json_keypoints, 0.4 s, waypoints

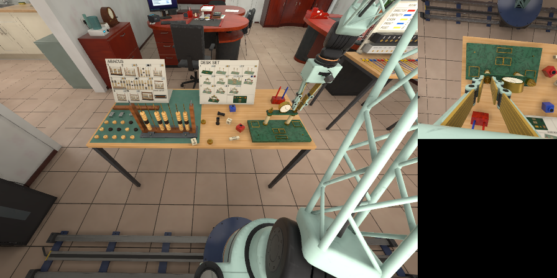R 710 -299 933, 0 0 -100, 5 100 0, 22. Base. Camera 55 211 1447, 62 1 -79, 1 -100 0
{"arm": {"points": [710.0, -298.4, 1052.7, 709.1, -319.6, 932.7, 711.3, -277.6, 932.7]}, "base": [0.0, 0.0, 0.000]}

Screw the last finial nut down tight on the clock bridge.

{"arm": {"points": [709.9, -298.3, 1052.7, 722.5, -315.5, 932.7, 697.9, -281.3, 932.7]}, "base": [0.0, -0.1, 0.000]}
